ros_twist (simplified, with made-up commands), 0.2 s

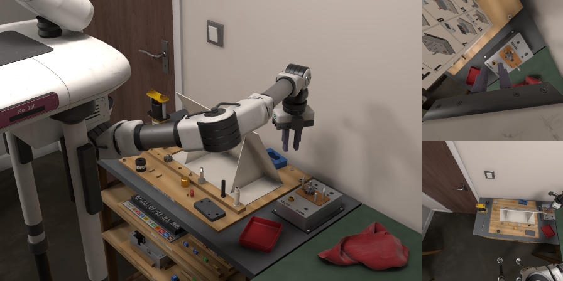R 747 -274 213, 1 0 -100, 84 -55 0, 23. Base. Camera -409 -1055 1018, 63 60 -50, 69 -72 0

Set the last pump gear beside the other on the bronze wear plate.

twist: {linear: {x: -0.077, y: 0.159, z: 0.162}, angular: {x: -0.02, y: -0.02, z: 0.04}}
gripper: {position: 0.023}
cmd_vel: {linear: {x: 0.000, y: 0.000}, angular: {z: 0.00}}
